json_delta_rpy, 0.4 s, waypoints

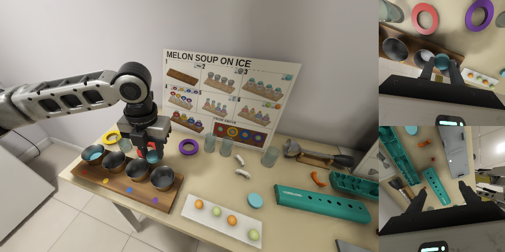R 293 -362 162, 0 0 -100, -96 27 0, 79. L 361 161 105, 0 -1 -100, -2 -100 1, 36. Base. Head 10 42. Camera 122 15 441, 73 13 -67, 17 -98 0

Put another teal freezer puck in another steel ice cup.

{"right": {"position": {"x": 0.0, "y": 0.0, "z": 0.1}, "rotation": {"roll": -0.1, "pitch": 0.0, "yaw": 0.0}}, "left": {"position": {"x": -6.8, "y": 90.0, "z": -0.6}, "rotation": {"roll": 0.3, "pitch": 0.0, "yaw": -3.2}, "grip": 0.30}}
